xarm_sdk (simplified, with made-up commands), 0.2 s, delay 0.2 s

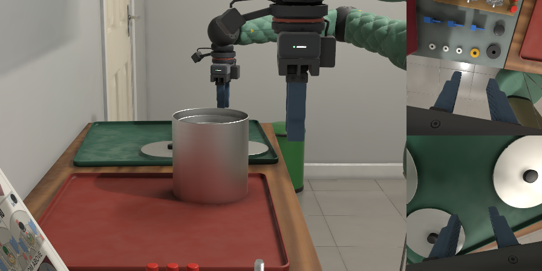R 610 -421 105, 0 0 -100, -17 -99 0, 42. L 451 635 287, 0 0 -100, 1 -100 0, 38. Base. Camera 486 1470 479, 9 -97 -24, -100 -9 0
right.set_servo_cartesian([610.3, -420.6, 104.5, -179.8, 0.2, -9.8])
right.set_gripper_position(326)
left.set_servo_cartesian([450.8, 635.4, 287.2, 179.8, 0.0, 0.3])
left.set_gripper_position(293)
base.move(0.0, 0.0, 0.0)

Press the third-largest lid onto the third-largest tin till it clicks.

right.set_servo_cartesian([611.8, -509.9, 68.4, -180.0, 0.0, -9.8])
left.set_servo_cartesian([450.9, 634.9, 287.5, 179.8, 0.0, 0.3])
